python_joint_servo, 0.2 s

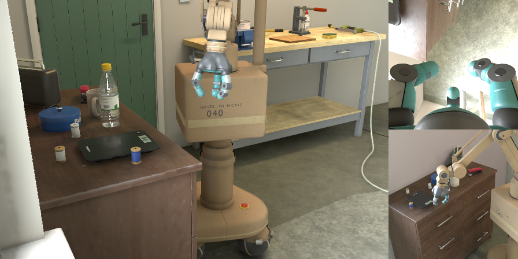R joints 14 32 129 -4 79 -107, 602 -163 159, 16 -12 -98, -3 99 -12, 50, tips 0 -34 119, 31 18 119, -31 18 119. Torso joints 128. Camera 1807 -433 501, -92 16 -35, 18 98 -1
arm.servo_j([0.251, 0.557, 2.245, -0.075, 1.386, -1.859])
arm.gripper.move(0.050)
arm.move_thumb(0.000, -0.034, 0.119)
arm.move_index(0.031, 0.018, 0.119)
arm.move_middle(-0.031, 0.018, 0.119)
torso.move(0.128)

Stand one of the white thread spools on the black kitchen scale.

arm.servo_j([0.331, 0.598, 2.238, -0.081, 1.339, -1.947])
arm.gripper.move(0.044)
arm.move_thumb(0.000, -0.033, 0.119)
arm.move_index(0.028, 0.016, 0.119)
arm.move_middle(-0.028, 0.016, 0.119)
